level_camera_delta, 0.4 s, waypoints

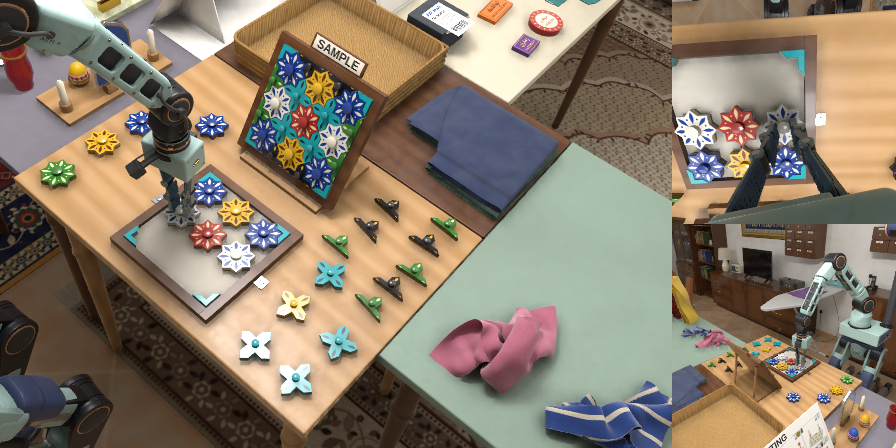R -201 1097 849, 0 100 0, -88 0 48, 21. Base. Camera 1142, 8 80 60, 100 -9 0

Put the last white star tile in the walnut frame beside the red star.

R500501500500500500515 B500500500
